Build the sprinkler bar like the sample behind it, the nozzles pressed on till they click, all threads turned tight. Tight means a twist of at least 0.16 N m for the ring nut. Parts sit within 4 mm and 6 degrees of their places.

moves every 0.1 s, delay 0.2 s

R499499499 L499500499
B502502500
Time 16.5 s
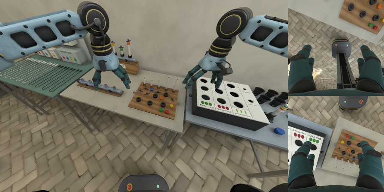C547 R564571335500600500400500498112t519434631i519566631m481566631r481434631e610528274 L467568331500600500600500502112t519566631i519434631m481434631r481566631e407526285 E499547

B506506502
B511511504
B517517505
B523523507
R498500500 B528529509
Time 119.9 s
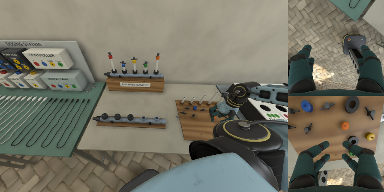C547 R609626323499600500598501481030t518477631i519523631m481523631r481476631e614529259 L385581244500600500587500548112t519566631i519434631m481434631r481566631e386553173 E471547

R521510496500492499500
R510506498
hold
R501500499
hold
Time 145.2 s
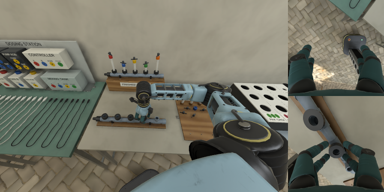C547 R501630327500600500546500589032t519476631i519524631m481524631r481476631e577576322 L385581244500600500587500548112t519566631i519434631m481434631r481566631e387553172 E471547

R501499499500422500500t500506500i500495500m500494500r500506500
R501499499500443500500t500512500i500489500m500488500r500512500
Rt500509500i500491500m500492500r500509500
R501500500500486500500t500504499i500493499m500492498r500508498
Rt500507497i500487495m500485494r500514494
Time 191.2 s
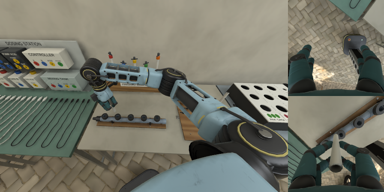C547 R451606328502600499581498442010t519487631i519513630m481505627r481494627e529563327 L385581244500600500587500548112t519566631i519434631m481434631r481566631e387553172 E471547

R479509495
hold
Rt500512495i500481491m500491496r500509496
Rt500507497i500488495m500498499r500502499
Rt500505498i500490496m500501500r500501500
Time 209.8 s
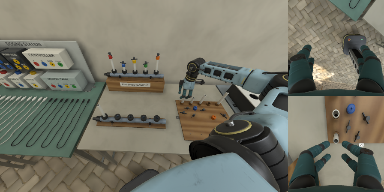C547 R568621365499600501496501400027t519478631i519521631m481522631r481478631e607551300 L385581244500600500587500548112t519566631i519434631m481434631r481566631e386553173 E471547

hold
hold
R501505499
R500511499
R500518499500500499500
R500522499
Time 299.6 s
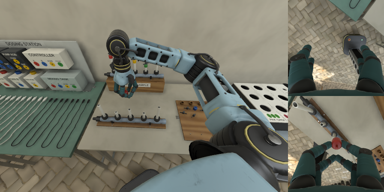C547 R478583331501600499570500572018t518485630i519519631m481504626r481494627e554551331 L385581244500600500587500548112t519566631i519434631m481434631r481566631e387553172 E471547

R425515491501498502500
R440530494
R461535497
R479533499500499502500
R492522500
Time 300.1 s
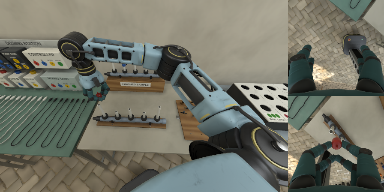C547 R450584327501600500568499573018t518485630i519519631m481504626r481494627e526542326 L386581244500600500587500548112t519566631i519434631m481434631r481566631e387553173 E471547

hold
R500505499
hold
hold
hold
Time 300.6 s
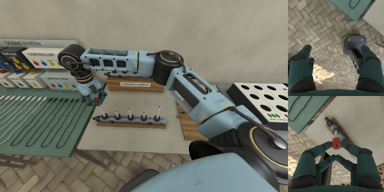C547 R444593327500600500567500574018t518485630i519519631m481504626r481494627e521546324 L386580244500600500588500548112t519566631i519434631m481434631r481566631e387553173 E471547

hold
hold
R503499500
R503499499
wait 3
R502501499
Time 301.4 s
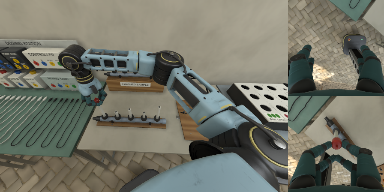C547 R444593327500600500567501574018t518485630i519519631m481504626r481494627e521546324 L386580244500600500587500548112t519566631i519434631m481434631r481566631e387553173 E471547

R501503499501500500500
R501505499502500499500
R501506499
R501506499
R501506499
R501506499
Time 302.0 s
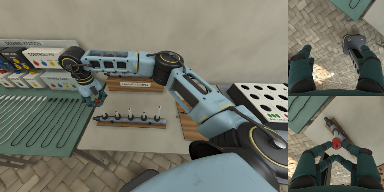C547 R444594327500600501567499574018t518485630i519519631m481504626r481494627e521546324 L386580244500600500587500548112t519566631i519434631m481434631r481566631e387553173 E471547

R502506499
R502506499
R502506499
R501506500
R501506500
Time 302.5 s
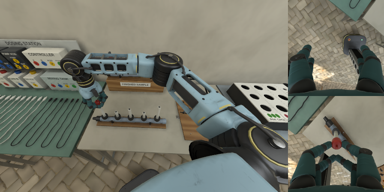C547 R444597326501600501567499574018t518485630i519519631m481504626r481494627e521547324 L386580244500600500587500548112t519566631i519434631m481434631r481566631e387553173 E471547

R501506500
R502506499
R502507499
R502507500
hold
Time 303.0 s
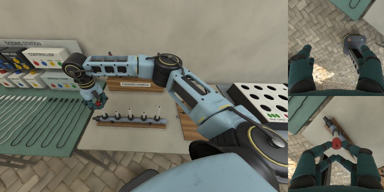C547 R444599326500600501567499574018t518485630i519519631m481504626r481494627e521548324 L386580244500600500587500548112t519566631i519434631m481434631r481566631e387553173 E471547

R501500500
R501499500
hold
hold
hold
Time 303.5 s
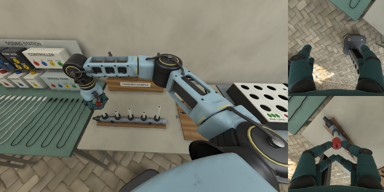C547 R444600327500600502567499574018t518485629i519519631m481504626r481494627e521548325 L385580244500600500587500548112t519566631i519434631m481434631r481566631e387553173 E471547

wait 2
Rt500518492i501468484m500481488r500519488
Rt500506498i500488496m500493497r500507497
Rt500499500i500501500m500501500r500499500
Rt500497500i500503500m500503500r500497500
Rt500496500i500505500m500505500r500496500
Rt500491501i500507500m500513503r500487502
Rt500493501i500505500m500515503r500486503
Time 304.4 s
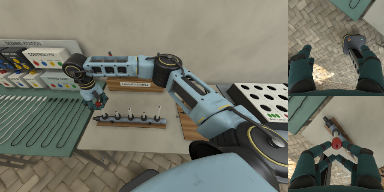C547 R444600326501600501567499574024t518482630i519522631m481507627r481492627e521548324 L386580244500600500587500548112t519566631i519434631m481434631r481566631e387553173 E471547

Rt500496501i500501500m500513503r500488503
Rm500508502r500492502
Rm500505501
hold
hold
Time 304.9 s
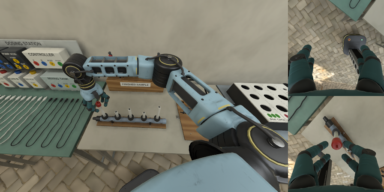C547 R444600326501600501567499574035t518475631i519526631m481523631r481476631e521548324 L386580244500600500587500548112t519566631i519434631m481434631r481566631e387553173 E471547

Rr500499500
R502497500
R502492500
R503488500499500501500t500502500i500497500m500498500r500503500
R503486500t500505499i500492499m500493499r500508499
R503488500t500501500i500498500m500499500r500502500
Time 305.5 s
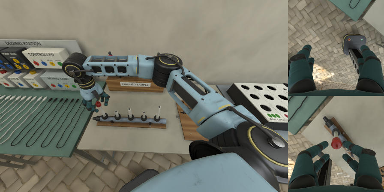C547 R444599326500600501567499574035t518475631i519526631m481525631r481475631e521548324 L386580244500600500587500548112t519566631i519434631m481434631r481566631e387553173 E471547

Rt500505499i500494499m500494499r500506499
Rt500501500i500498500m500499500r500501500
Rt500504499i500493498m500494499r500507498
Rt500503501i500497501m500497501r500503501
Rt500503501i500497501r500503501
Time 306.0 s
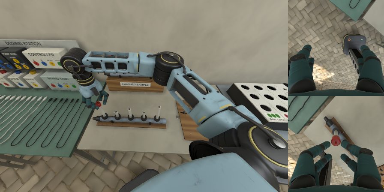C547 R445595327500600500567500574024t518480630i519519630m481520630r481481630e521547324 L386580244500600500587500548112t519566631i519434631m481434631r481566631e387553173 E471547

Rt500503501i500498501m500497501r500502501
Rt500505500i500496500m500496500r500504500
Rt500505500i500495500m500495500r500505500
Rt500505500i500495500m500495500
Rt500502499i500497499m500497499r500503499
Rt500506498i500492497m500492497r500508497
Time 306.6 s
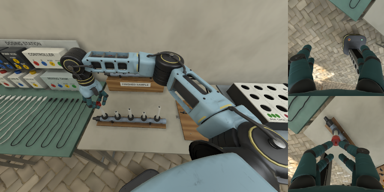C547 R445595327500600500567500574011t518486631i519513631m481514631r481487631e521547324 L386580244500600500587500548112t519566631i519434631m481434631r481566631e387553173 E471547

Rt500502499i500498499m500498499r500502499
Rt500504499i500494498m500495498r500505498
Rt500506498i500490496m500492497r500508497
Rt500507497i500489495m500491496r500509496
hold
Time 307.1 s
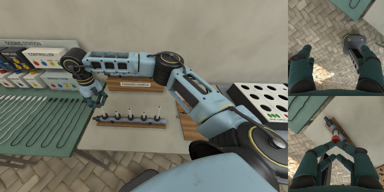C547 R445595327500600500567500574002t518490630i519509630m481508629r481493629e521547324 L386580244500600500587500548112t519566631i519434631m481434631r481566631e387553173 E471547

Ri500490496
hold
R501500500
R501502500
R501504500
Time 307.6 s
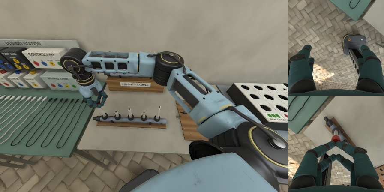C547 R445595327500600500567500574000t518491630i519508630m481506629r481494629e521547324 L386580244500600500587500548112t519566631i519434631m481434631r481566631e387553173 E471547

R502506499
R502507499
R502509500
R501511500
R501512500
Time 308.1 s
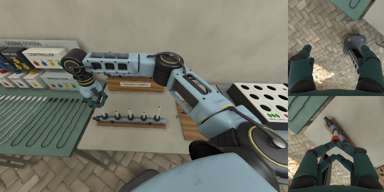C547 R444596327499600501567500574000t518491630i519507630m481506629r481494629e521547325 L385580244500600500587500548112t519566631i519434631m481434631r481566631e387553173 E471547

hold
R502508500
R502508500
hold
hold
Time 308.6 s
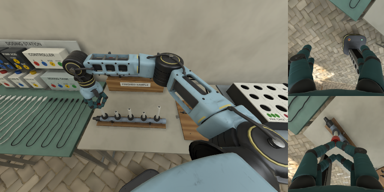C547 R444597327499600501568500574000t518491629i519507629m481506629r481494629e521548325 L385580244500600500587500548112t519566631i519434631m481434631r481566631e386553173 E471547

R502503500
R502498500t500505499i500493498m500494498r500506498
Rt500502499i500498499m500498499r500502499
Rt500499500i500501500m500501500r500499500
R502498499t500497500i500503500m500503500r500497500
Rt500495500i500505500m500505500r500495500
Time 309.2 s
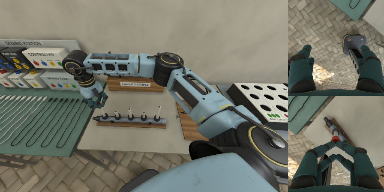C547 R445597327499600501567500574001t518491630i519508630m481507629r481494629e522547325 L385580244500600500588500548112t519566631i519434631m481434631r481566631e387553173 E471547

Rt500493501i500508501m500507501r500492501
Rm500507501r500492501
Rm500506501r500494501
Rm500504501r500496501
hold
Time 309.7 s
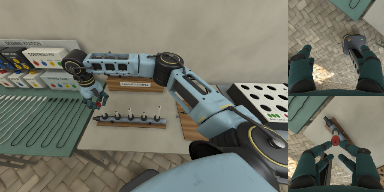C547 R445597327500600500567500574017t518483630i519516630m481514630r481485630e522547325 L386580244500600500587500548112t519566631i519434631m481434631r481566631e387553173 E471547

hold
Ri500501500
hold
R501497499t500491500i500509500m500510500r500491500
R501490499
R509483502500501500500
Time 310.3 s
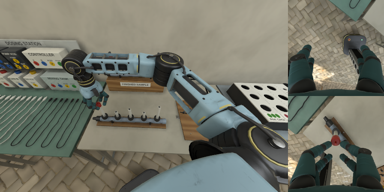C547 R445597327500600500567500574018t518483631i519517631m481517631r481483631e521547325 L386580244500600500587500548112t519566631i519434631m481434631r481566631e387553173 E471547

R529478507500504500500m500503500
R551482514500508500500
R569494521500511500500
R579507526499514500500
R583516528499515500500
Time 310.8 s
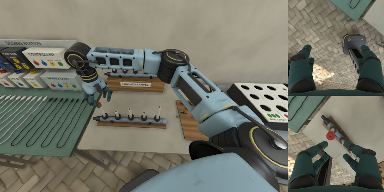C547 R451591329500600501570500571036t518474631i519526631m481526631r481474631e528545327 L386581244500600500587500548112t519566631i519434631m481434631r481566631e387553173 E471547

R584521529499517499500
R585523528499518499500
R586523527500519499500
R587524525500519499500
R587524522500520499500
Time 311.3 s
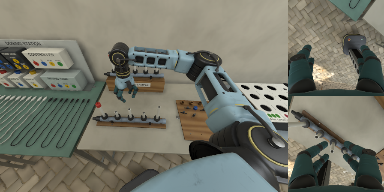C547 R482596339499600500583501556036t518474631i519526631m481526631r481474631e558549331 L385580244500600500588500548112t519566631i519434631m481434631r481566631e387553172 E471547

R588524518500520499500
R589524514499521499500
R589524510499521499500
R590524506500521499500
R589523502500520499500
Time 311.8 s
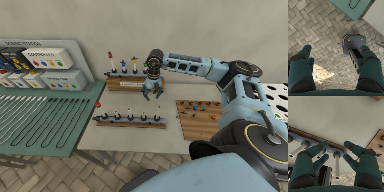C547 R515606348499600500595501531036t518474631i519526631m481526631r481474631e587553320 L385580244500600500587500548112t519566631i519434631m481434631r481566631e386553172 E471547

R589523499500519499500
R589523496500519499500
R589523494500518499500e533497445
R589522494500517499500e527498447
R586522494500516499500e520499453
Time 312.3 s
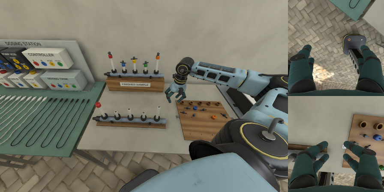C547 R550615350499600500600501504036t518474631i519526631m481526631r481474631e608554299 L385580244500600500587500548112t519566631i519434631m481434631r481566631e386553173 E471547

R579522495500514499500e514498462
R568523496500511499500e508498474
R551521499500508499500e505499484
R534517500
R518511500
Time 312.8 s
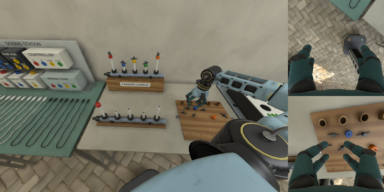C547 R580623349499600500599501485036t518474631i519526631m481526631r481474631e616553281 L385580244500600500587500548112t519566631i519434631m481434631r481566631e386553173 E471547

hold
hold
hold
hold
hold
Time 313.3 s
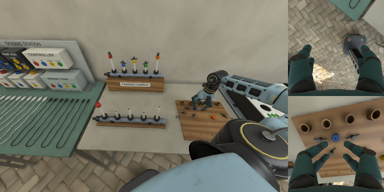C547 R592629349500600500598500479036t518474631i519526631m481526631r481474631e616553280 L385580244500600500587500548112t519566631i519434631m481434631r481566631e386553173 E471547

hold
R499499499
R498499499
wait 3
R500506499
R500513499
R501522498
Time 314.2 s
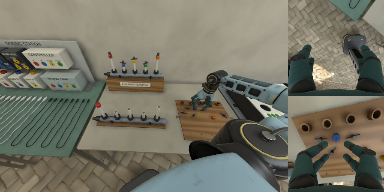C547 R591629349500600500598500479036t518474631i519526631m481526631r481474631e616553280 L385580244500600500587500548112t519566631i519434631m481434631r481566631e386553173 E471547

R501528498
R500527498
R500521499
R500513499
R500506499
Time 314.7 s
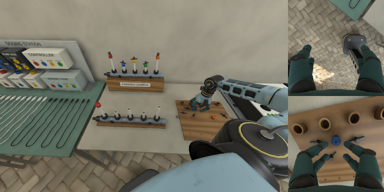C547 R591637348500600500598500479036t518474631i519526631m481526631r481474631e616553282 L385580244500600500588500548112t519566631i519434631m481434631r481566631e386553173 E471547

hold
Rt500505500i500495500m500495500r500505500
Rt500502500i500496500m500496500r500504500
Rt500510497i500483495m500483495r500517495
Rt500504500i500496500m500496500r500504500
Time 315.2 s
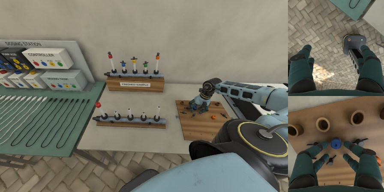C547 R591640348500600500598500479034t518475631i519525631m481525631r481475631e615553284 L385580244500600500587500548112t519566631i519434631m481434631r481566631e386553173 E471547

Ri500497501m500497501r500503501
Rt500503500i500494499m500496500r500504500
Rt500513495i500478490m500480491r500520491
Rt500522489i500466480m500468481r500532481
Rt500523489i500467480
